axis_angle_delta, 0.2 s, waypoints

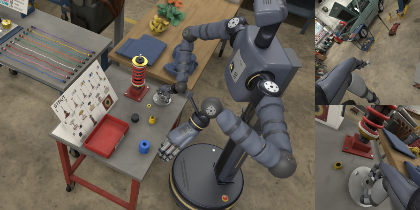R 377 -286 9, 7 5 -100, 55 -83 0, 21, tips 18 22 107, 17 71 108, 6 45 63, -10 42 56, -22 42 51. L 470 430 551, 0 0 -100, -91 -42 0, 96, tips 15 12 123, 21 -106 124, 4 -106 125, -13 -107 122, -28 -104 102. Base. Camera 694 1038 1512, -14 -64 -76, -99 8 11

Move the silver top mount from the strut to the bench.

right position: 0.0 -0.1 -0.6; rotation: 0.05 -0.01 -1.00 0.2; gripper: 0.6; thumb: 0.1 2.2 -0.9; index: 0.4 -2.1 -1.1; middle: 0.0 0.0 0.0; ring: 0.0 0.1 -0.1; little: 0.1 -0.1 0.1
left position: 0.0 0.0 0.0
base: 0.0 0.0 0.0
